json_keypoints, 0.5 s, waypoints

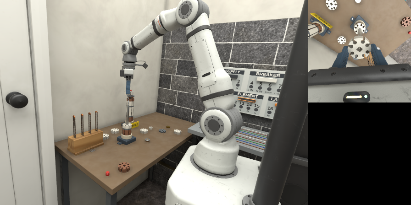R 556 -149 298, -1 0 -100, -57 82 1, 51. Base. Camera 42 585 450, 42 -88 -23, -89 -45 9
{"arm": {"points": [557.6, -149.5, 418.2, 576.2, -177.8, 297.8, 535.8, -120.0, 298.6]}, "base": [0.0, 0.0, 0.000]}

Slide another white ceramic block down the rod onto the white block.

{"arm": {"points": [554.5, -147.5, 369.7, 572.2, -174.5, 249.3, 533.5, -119.2, 250.1]}, "base": [0.1, 0.0, 0.000]}
